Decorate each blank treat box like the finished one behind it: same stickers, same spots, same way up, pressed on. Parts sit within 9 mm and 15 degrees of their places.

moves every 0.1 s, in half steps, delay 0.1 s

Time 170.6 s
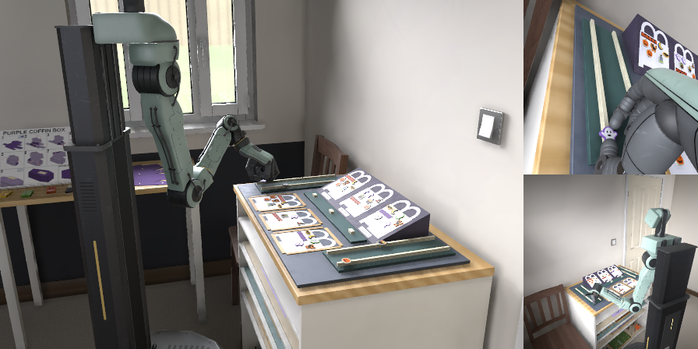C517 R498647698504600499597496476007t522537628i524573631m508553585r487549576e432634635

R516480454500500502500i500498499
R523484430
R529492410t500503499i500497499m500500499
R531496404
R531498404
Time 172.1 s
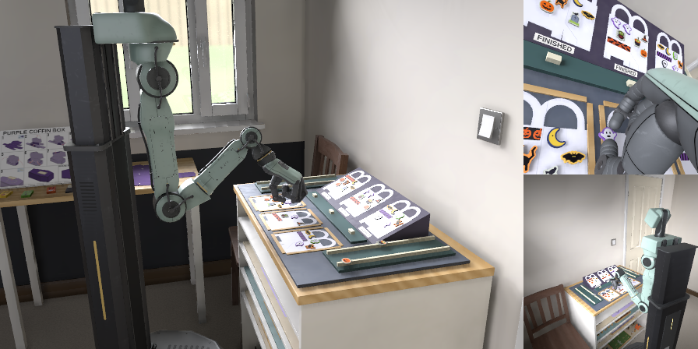C517 R521646628500600500597500476007t522537629i524572631m508553582r487550574e422637614

R508508480
R502502494
R500500500500500500500
hold
hold
R502512500500510500500
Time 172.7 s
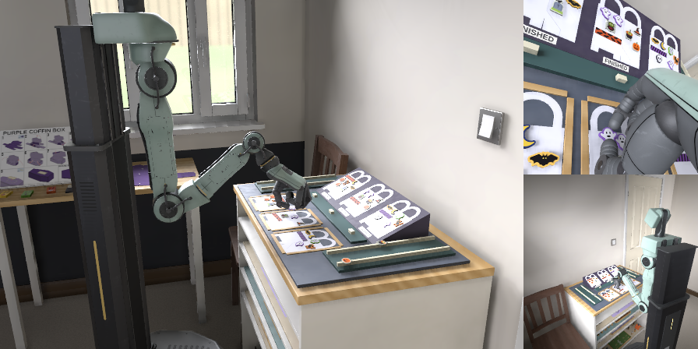C517 R523647624500600500597500476007t522537629i524572631m508553582r487550574e422637613

R502524500500516500500
R500520500500510500500
R500510500t501502499i501498499
R500506500t500501500i500499500
Rt500499500i500501500
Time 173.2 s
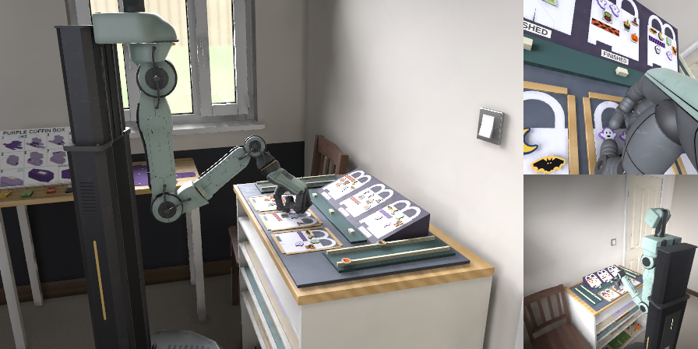C517 R523651624500600500595500468007t522537629i524572631m508553582r487550574e420637613

R500496500
R500490500t500498500i500502500
R500490500t500497500i499505500m500500503r500499502
Ri499505500m500500505r500499504
Rt500499500m500500505r500499505
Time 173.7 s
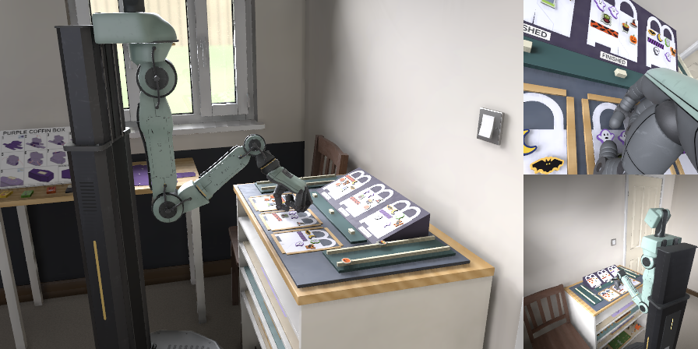C517 R523650624500600500595500468012t522534629i523577631m508552585r487549576e421637613

Rt500501500m500500504
Rt500502500i500497500m499500503r500500502
R498498500t501505500i501495500
R496498500i501494500
Rt500503500i501494500
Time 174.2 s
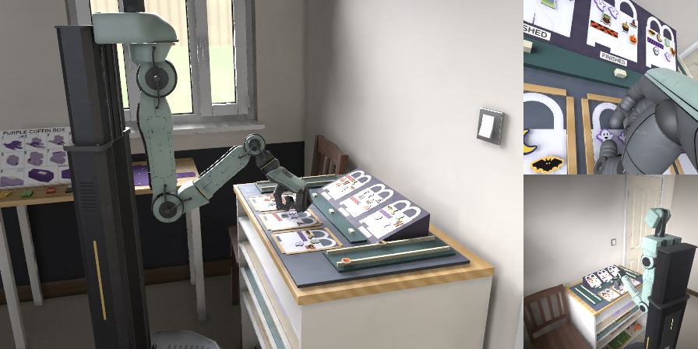C517 R522650624500600500595500468006t522538629i524574631m508552589r487548579e421637613

R496500500t500502500i501494500
Ri501494500
Rt500502500i501494500
R500502500t500503500i500494500
R500504500t500504500
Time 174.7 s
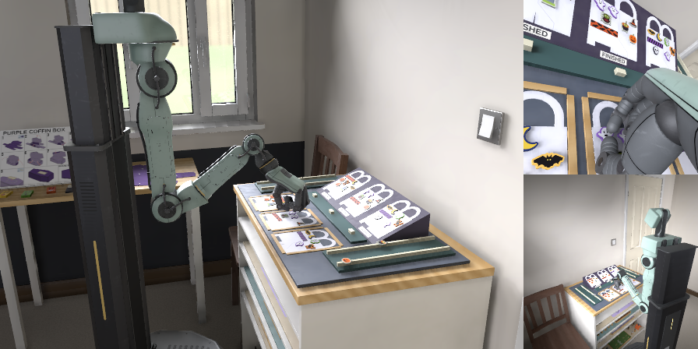C517 R522650624500600500595500468000t522541629i525565631m507552589r487548579e420637613

R500510500t500505500
R500514500t500505500
R500510500t500505500
Rt500505500
R500510500t500501500
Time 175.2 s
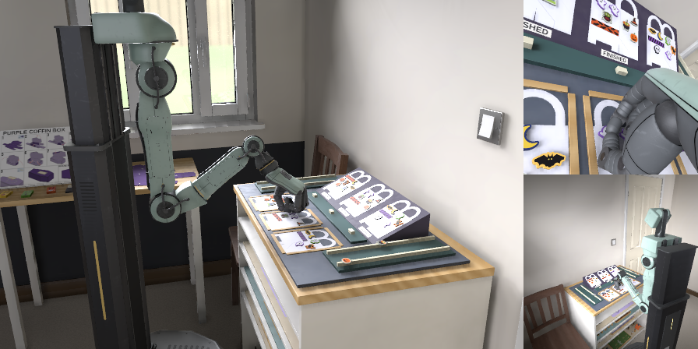C517 R522651624500600500595500468000t522547629i525562630m507552589r487548579e419637613

Rt500501498i500498499m500500499r500500499
R500508500m500500497r500500497
R500498500t500502499m501500496r500500496
R498486504t500502500
R498478522498498500500t500498500i499503500m500500499r500500499
R498476546498494500500t500492501i498511501m500500502r500500503
R499480570500486500500t500488501i498516501r500500504
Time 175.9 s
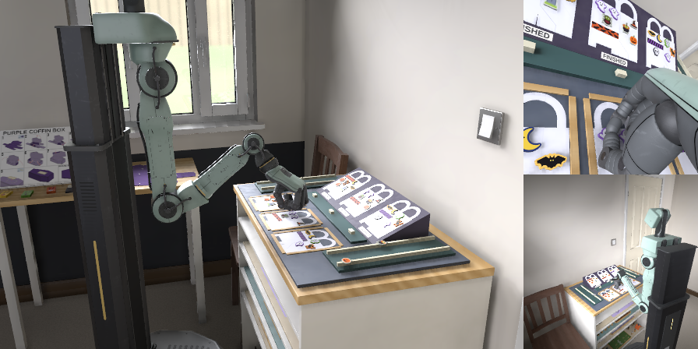C517 R522648627500600500595500470000t522545628i525564630m508552586r487548576e422637614

R497484586500478500500t500489501i498513500m500500503
R497486594500474500500t500494500
R497488594502470498500m500500502
R497490594502468498500i500501500
R495490594502468498500
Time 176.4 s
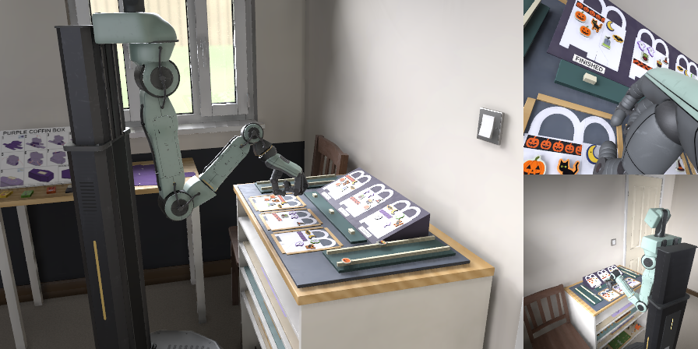C517 R521644649501600499599499489013t522534629i523579630m508552589r487548579e427637617

R497492596502468498500
R497494596502470500500
R497496594502474500500
R497500586502476498500
R499504564502486498500
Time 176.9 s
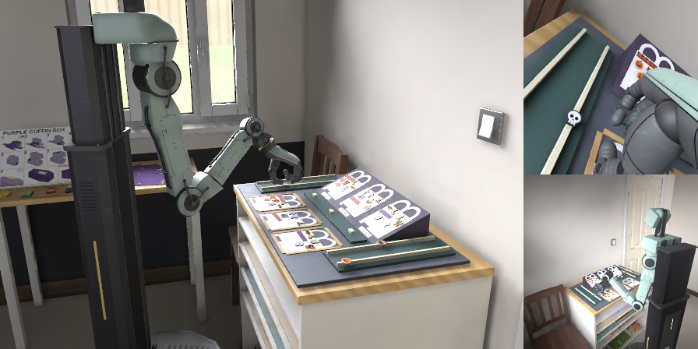C517 R520642678503600499598497520013t522534629i523579630m508552590r487548579e435635625

R498508542502494500500
R500506520
R500502504
hold
hold
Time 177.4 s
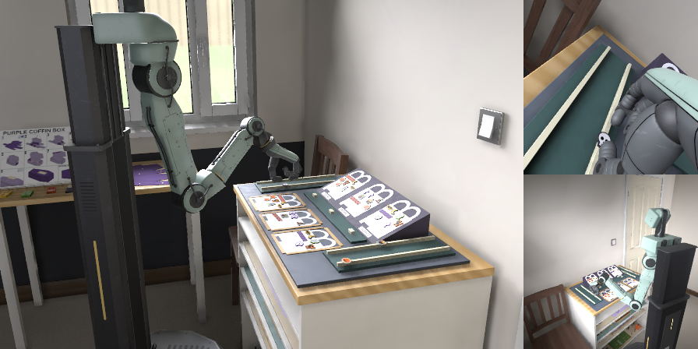C517 R519643686503600500597497525013t522534629i523579630m508552590r487548579e436635627

R498510500502502500500
R498520498502504500500
R498520498
R500512500t500502499i500498500
R500508500t500505499i500495500
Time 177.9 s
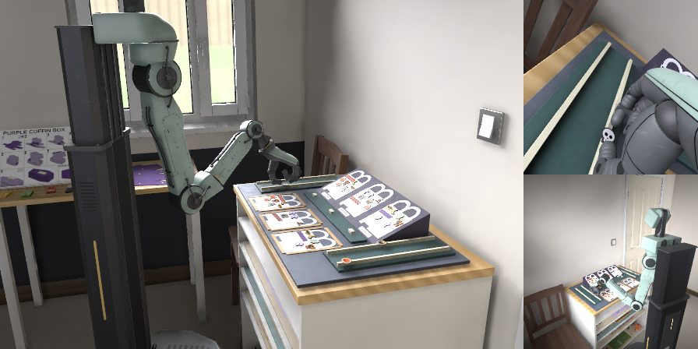C517 R519647686503600501597497523013t522534629i523579630m508552590r487548579e434635625

Rt500505500
Ri500495500
Ri500499500
Rt500497500
Rt500498499i500498499m500500497r500500498
Rm500500496r500500497
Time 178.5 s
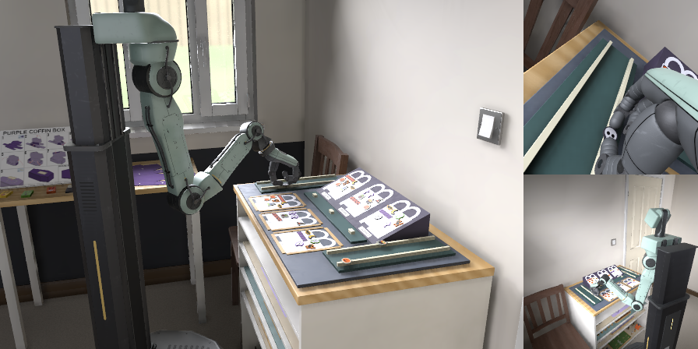C517 R519647686503600501597497523007t522537629i524575631m508552590r487548579e434636625

R500498500t500501499i500497499r500500496
R500496500m500500496r500500497
R500492496i500498499r500501497
R500488472
R502486442t500502500m500500499
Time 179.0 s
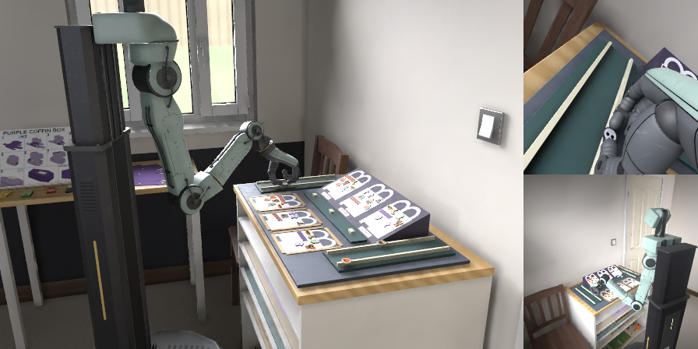C517 R519646685503600501597497523007t522537628i524573630m508552583r487549574e433636624

R501490414
R501494398
R501496394
R501498394
R503500396498500502500
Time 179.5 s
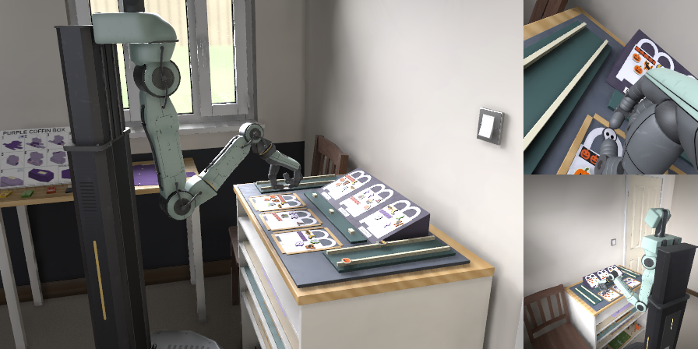C517 R519644659503600502597496523007t522537629i524573630m508552583r487549574e425637615

R503500396
R501500400
R501502402498500502500
R503502404
R503502404
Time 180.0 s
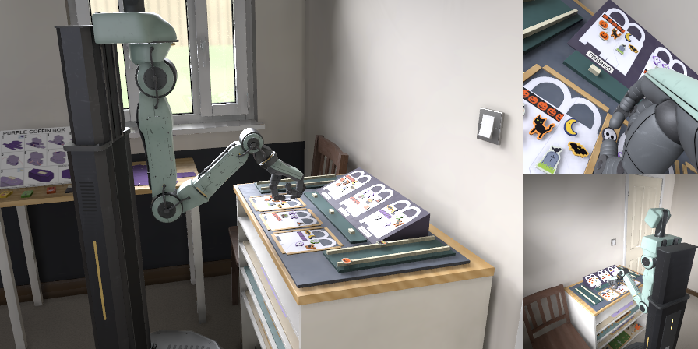C517 R520644631502600502597498524007t522537629i524573630m508552583r487549574e421637613

R503502402
R501502400498500502500
R501504398
R503504394
R503504394498500502500
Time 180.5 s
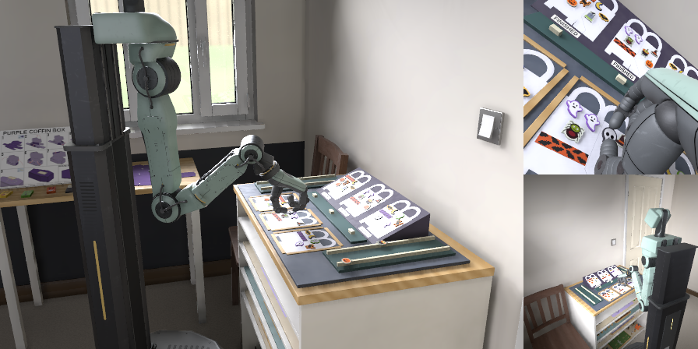C517 R520645602501600502597499524007t522537629i524573630m508552583r487549574e425637611

R503508394
R503510406
R501512432
R502510460
R500506484
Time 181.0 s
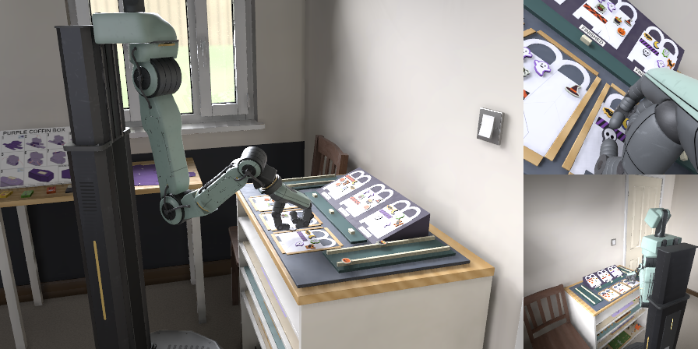C517 R521647578500600502597499524007t522537629i524573630m508552583r487549574e432636605

hold
R500500502498500500500
hold
R502502502
R504510502
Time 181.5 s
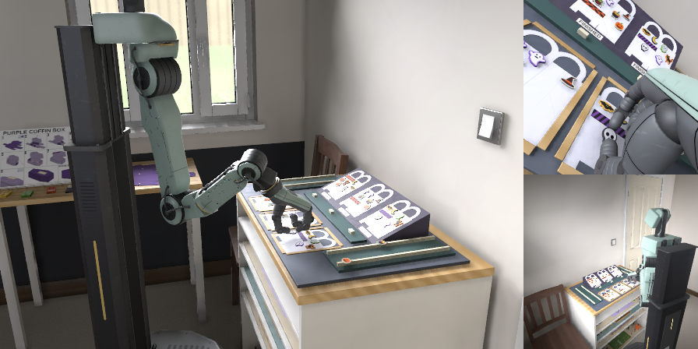C517 R521648577500600501597500524007t522537629i524573630m508552583r487549574e432636605

R504516502
R502512500
R502508500i500499500
Rt500501500i500499500
Rt500499500i500501500
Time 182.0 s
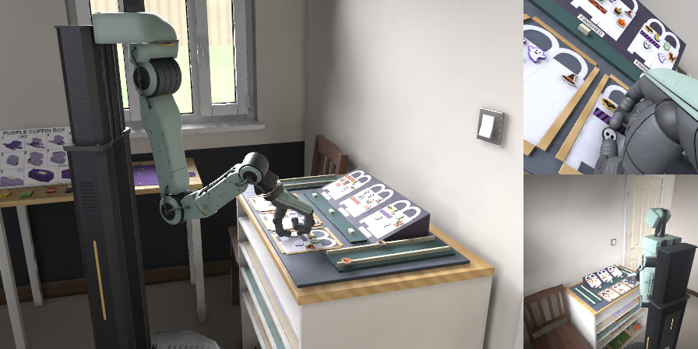C517 R522651577500600501597500524007t522537629i524573630m508552583r487549574e431636606

R498496500
R498492500t500502499i500498499m499500506r500499506
Rt500503499m500500503r500499503
R500496498t500501500i500500501m500500506r500499505
Rt500503501i500497501m500500503
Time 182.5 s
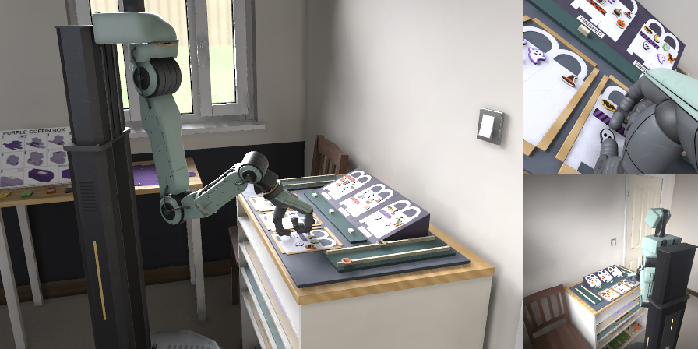C517 R522650577500600500597500524005t522538628i524572630m508552587r487548577e432636606

R500500498t500503501i500496501r500500502
Rt500504500i501495500
Rt500504500i501495500
Rt500504500i501495500
R500506500t500504500i500495500
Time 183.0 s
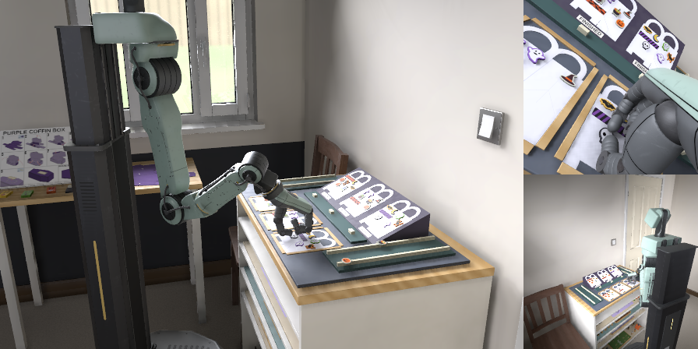C517 R521650577500600501597500524000t522543629i525567631m508552589r487548580e432636606

R500512500t500504500
R500514500t500504500
Rt500504500i500499500
Rt500501499i500499500
Rt500501498i500497499m500500497r500501497
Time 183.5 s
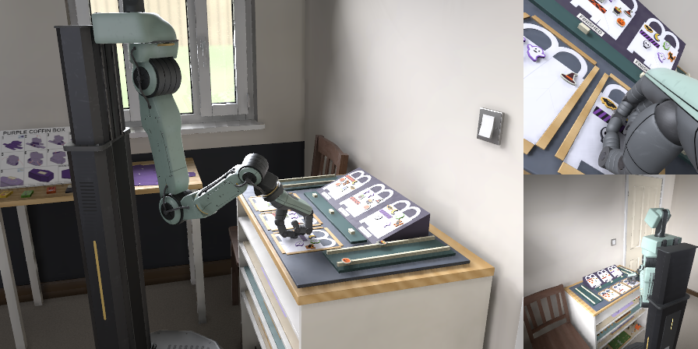C517 R522651577501600501597499524000t522548629i525563630m508552589r487548580e431636606

Rm500500496r500500496
R498502500
R496492500m500500497r500500497
R504482492t501501500i500499500
R520474474t500495501i499507501m500500501r500500501
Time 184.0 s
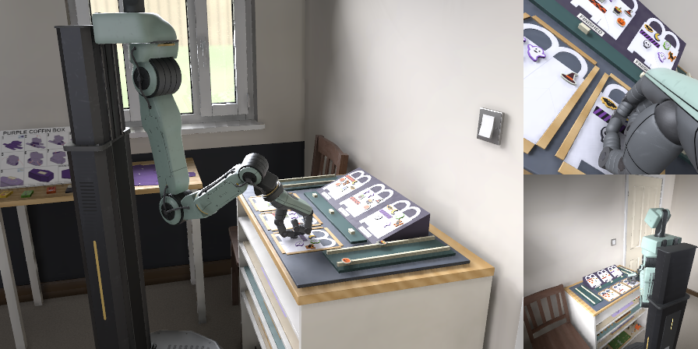C517 R521651577500600501597500524000t522547628i525562630m508552585r487548575e432636606

R536474452500504500500t500488501i498516500m500500503r500500504
R547480430500508500500t500486502i498518500r500500505
R555482420500510498500t500489502m500500503
R559484418498512498500t500495499m500500503
R557486418498512498500
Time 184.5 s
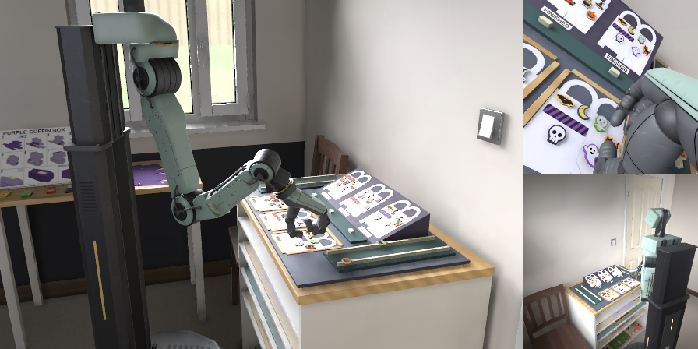C517 R534644560501600501598499518015t522532630i523580630m508552588r487549579e448631592

R557488418498512498500t500500499
R557490418498512496500
R557494420498512496500
R549498430498508498500
R536506450498504498500
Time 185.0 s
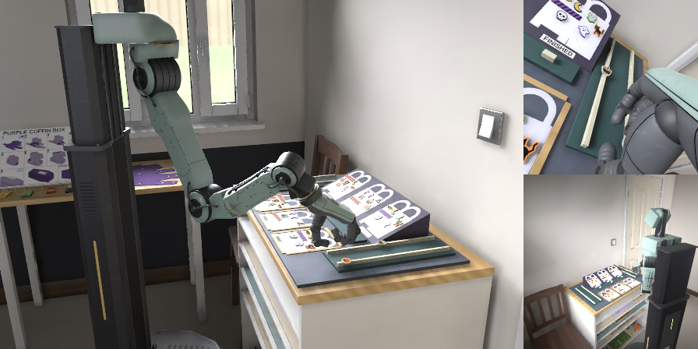C517 R550642537502600501600498508016t522532629i523581630m508552590r487549580e461622578

R520508470
R508506488
hold
R500500502
hold
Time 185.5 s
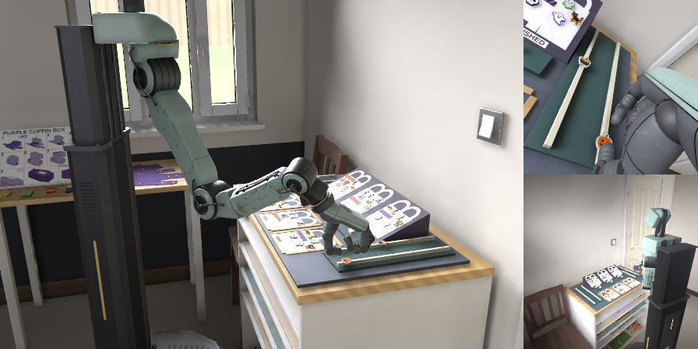C517 R553643531503600500600497507016t522532629i523581630m508552590r487549580e463620576

R500506500
R498518496500496500500
R496522494500494500500
R498518496
R500510500t500503500i500497500
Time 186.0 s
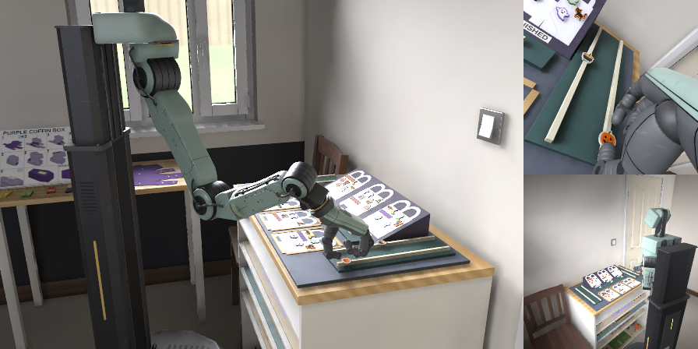C517 R553646530503600500600497509016t522532629i523581630m508552590r487549580e462621576

R500506500t500505500i500495500
hold
Ri500495500
Ri500495500
Rt500498500i500499500
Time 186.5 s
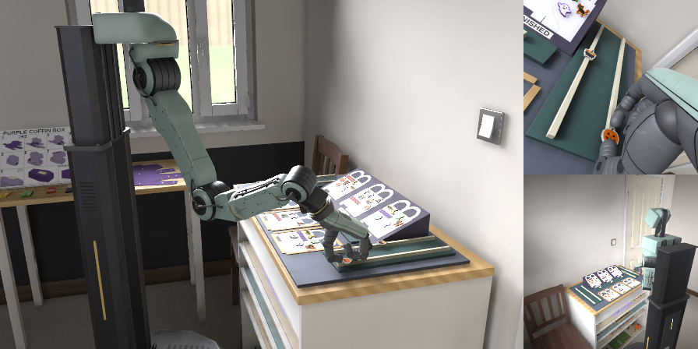C517 R553647530503600500600497509009t522536629i523575631m508552590r487549580e462621576

Rt500499499i500498499m500500498r500500499
R498500500m500500496r500500497
R498498500t500502499i500497499r500500496
R500494500m500500496
R496488510m500500497r500501497
R484482530m500500497
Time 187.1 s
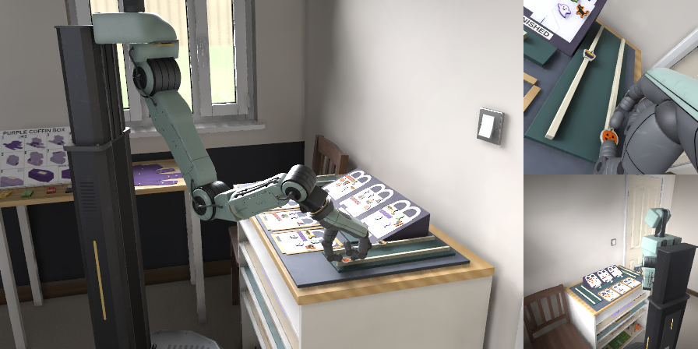C517 R553646531503600500600497509009t522535629i524575631m508552584r487549575e462621577

R472484554
R463488574r500500499
R455494586
R453498590500502502500
R455500590
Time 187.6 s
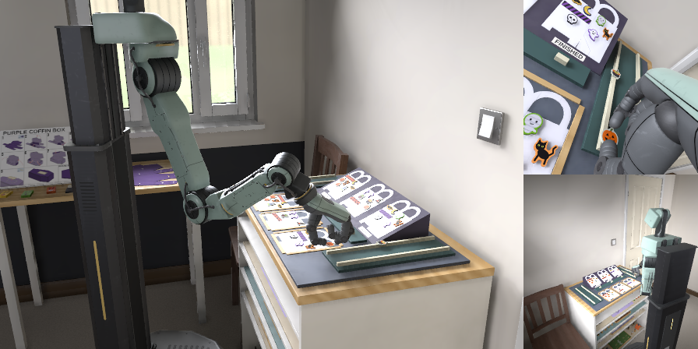C517 R543643549503600499600497509009t522535629i524575631m508552583r487550573e454628586

R455502588502500504500
R455504588
R453506590502502502500
R453506590
R455504588500500502500
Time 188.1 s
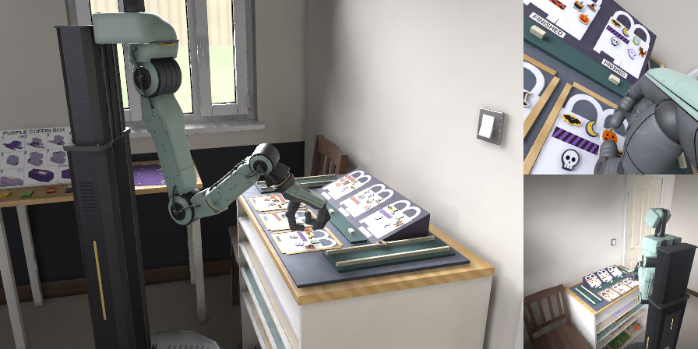C517 R529644576502600499600498507009t522535629i524575631m508552583r487550573e436636605

R455506588500500504500
R455510586
R461514574
R472516552
R484512530
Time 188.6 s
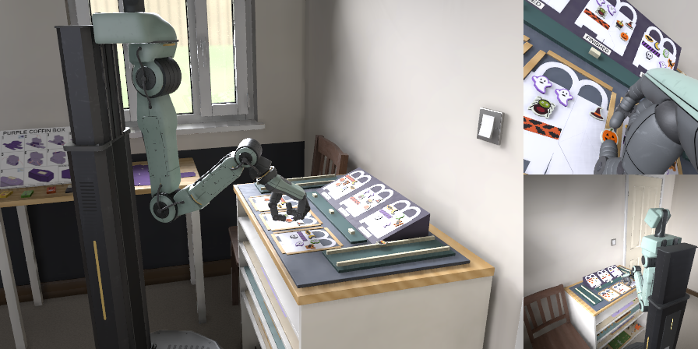C517 R518647596500600498600500507009t522535629i524575631m508552583r487550573e422637613

R494506512
R500502502502500500500
hold
hold
R498510498500506500500
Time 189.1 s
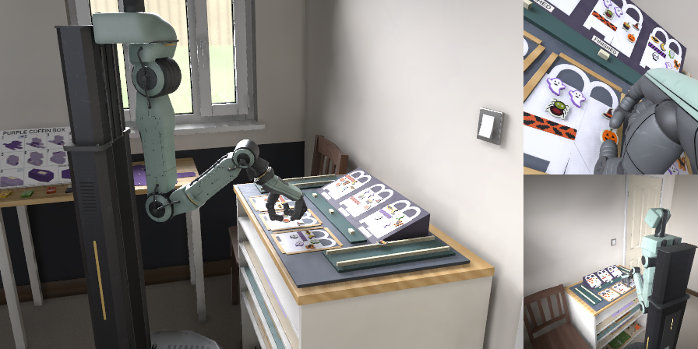C517 R517648599500600499600500507009t522535629i524575631m508552583r487550573e418637614

R498520496500510500500
R500518498
R500510500500502500500i500498499
R500504500t500501500i500499500
R500502500t500499500i500501500
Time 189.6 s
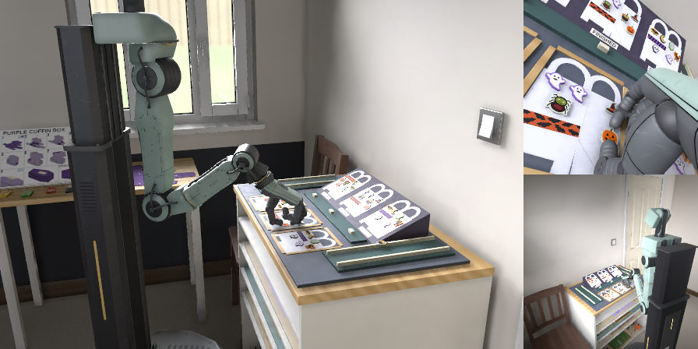C517 R517651599500600499600500502009t522535629i524575631m508552583r487550573e415637615

R500496500
R500490500t500501499i500499499m500500507r500499506
R500490498t501503499i501497499m500500504r500499504
R498496498m500500501r500500501
R498498498t500502500i500498500m500500502r500500502
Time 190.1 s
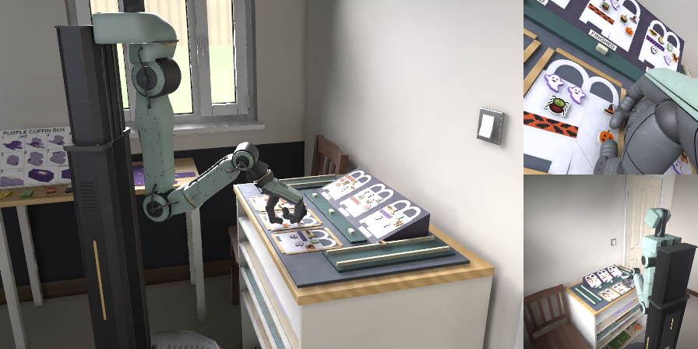C517 R517650598500600499600500502007t522537628i524573630m508552587r487549577e416637615

R498500498t500503501i500496501
Rt500503501i500496501
Rt500503500i501495500
Rt500504500i501495500
R500502500t500504500i501495500
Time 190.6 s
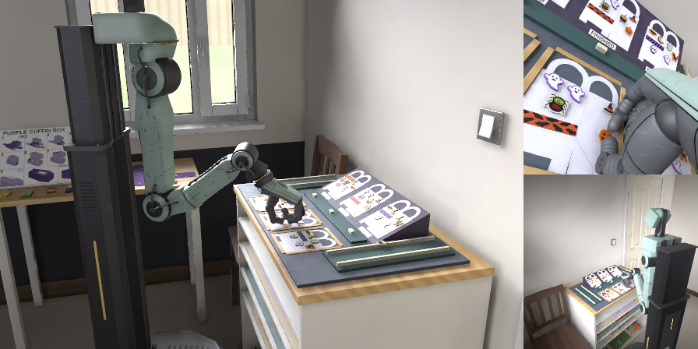C517 R516650598500600499600500502000t522541629i525567631m508552589r487549579e416637615

R500510500t500504500i500495500
R500514500t500504500
R498510500t500504500
Rt500504500
Rt500504500
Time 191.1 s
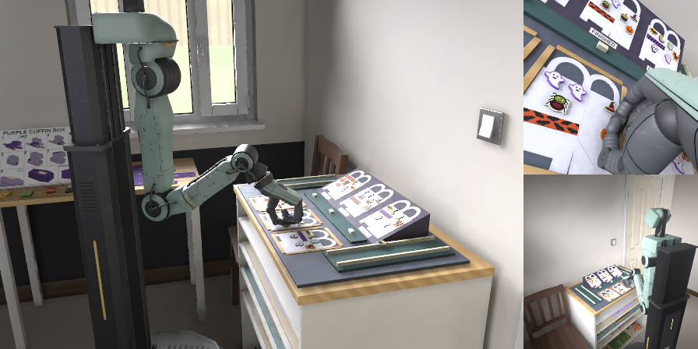C517 R516651598501600499600499502000t522546629i525562630m508552589r487549579e415637615

Rt500499500
Rt500501499i500498500m500500499r500500499
Rm500500497r500500497
Rm500500496r500500496
R498498500m500500496
R502488498i500499500r500500498
R522480486t500498500i499504500m499500500r499500500
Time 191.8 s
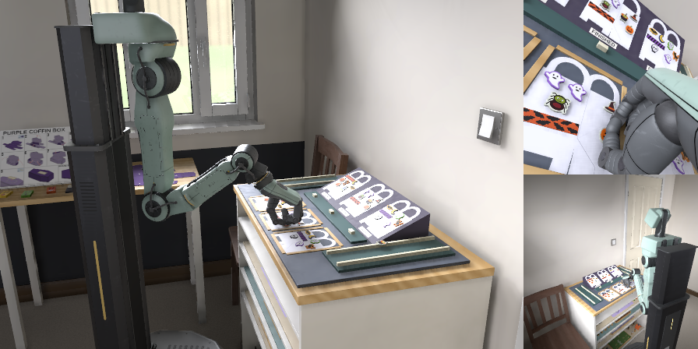C517 R516651598500600499600500502000t522546628i525562630m508552585r487549575e416637615

R544476474t500490500i498514500m500500503r500500503
R564480459500496500500t500486500i498518500m500499504r500500504
R578484449500494500500t500486502i498516500m500500503r500500504
R584488445500494500500t500492501m500501502
R586488443500494498500t500497500
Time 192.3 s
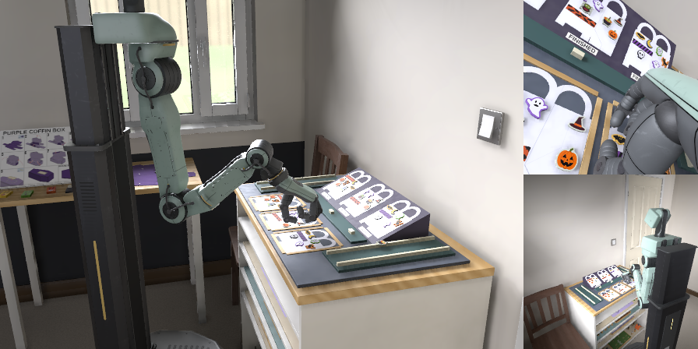C517 R532645588500600500600500505015t522532629i523581630m508552588r486548579e438635606

R584490445500492496500
R584492445500492496500m500500501
R586492445500492498500
R586492445500492498500
R584494445500494496500
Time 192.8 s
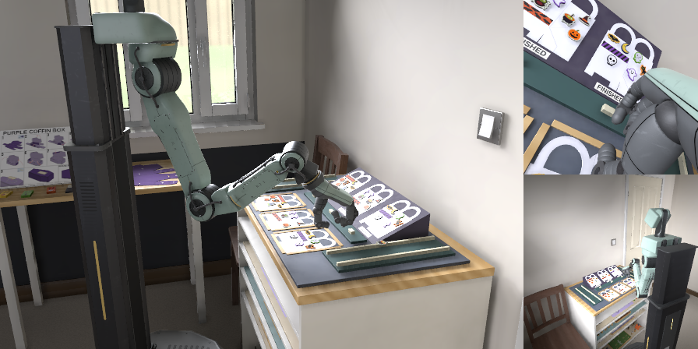C517 R556643572501600501599499513018t522530629i523583630m508552590r486549580e461627594

R584494445500494496500
R584496445500494498500
R580500449498494498500
R562506462498498496500
R540510476
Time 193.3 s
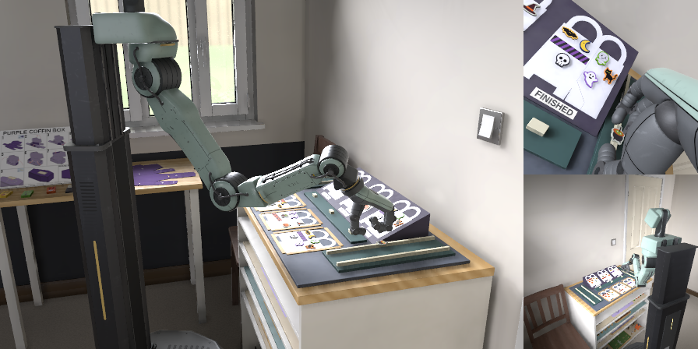C517 R579642558501600501598499519018t522530629i523583630m508552590r486549580e478614583

R518508488
hold
hold
hold
R498512504
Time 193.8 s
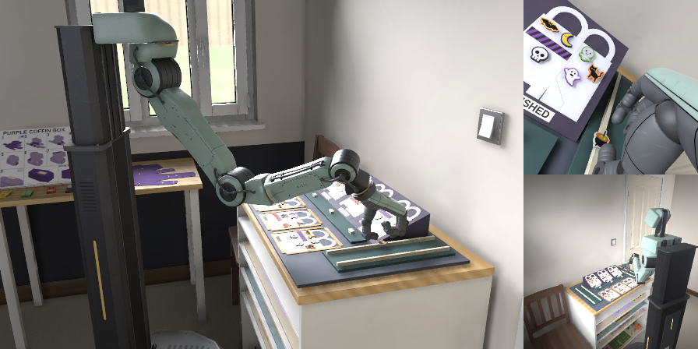C517 R582643555502600501598498518018t522530629i523583630m508552590r486549580e480612582

R496520504500498500500
R496520504
R498514502t500502500i500498500
R500508500t500505500i500495500
hold
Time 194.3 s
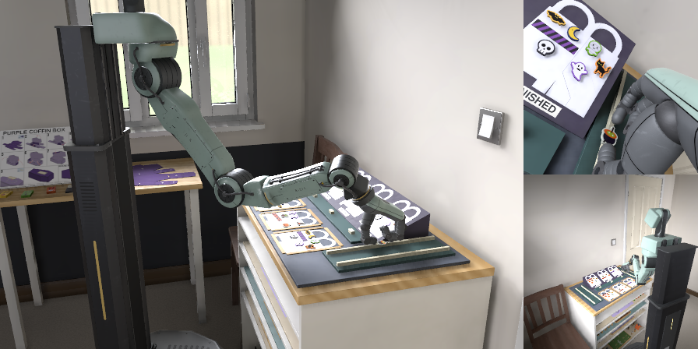C517 R582647556502600501598498519017t522531629i523582630m508552590r486549580e478614583

R500502500i500495500
Ri500499500
Rt500497500
Rt500499499i500498499m500500497r500500497
Rm500499496r500500496
R500500500t500501499i500497499
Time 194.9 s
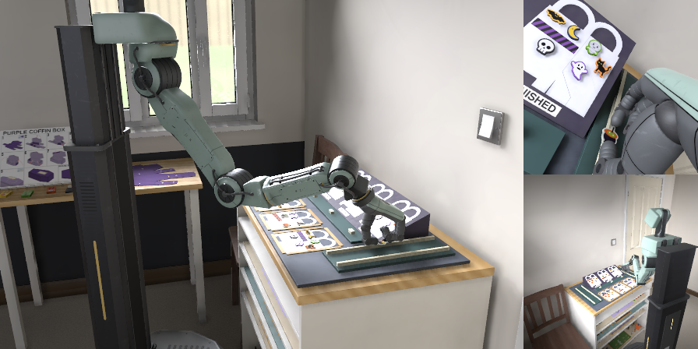C517 R582648556502600501598497519013t522533628i523578630m508552588r486549578e478614583

R500496500m500500496r500500497
R496492502r500501497
R480484516
R462482532m500500499
R442484548
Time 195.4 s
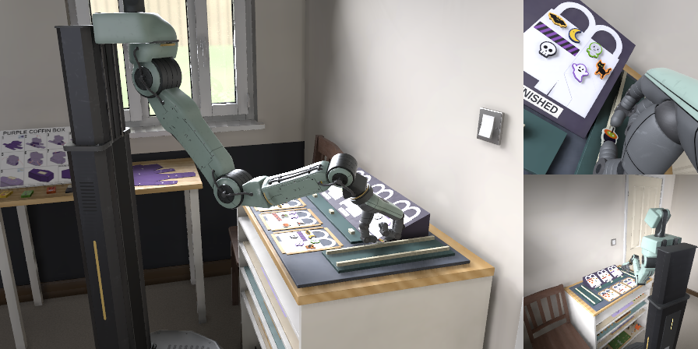C517 R579645558503600501598497519012t522534628i523577630m508552583r486550574e475617585

R426490561
R421496565500500502500
R421500565
R421502565
R421502567
